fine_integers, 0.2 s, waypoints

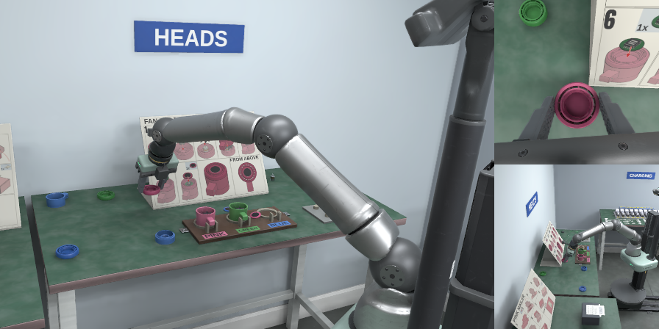R 798 11 95, 44 -14 -89, -32 -95 0, 54. Base. Camera -229 933 644, 56 -76 -32, -79 -61 6
79821,1128,9517,29450,-4785,7194,5407,0,0,0

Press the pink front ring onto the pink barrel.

75019,-236,9624,29573,-4535,7028,4962,-13,6,-1
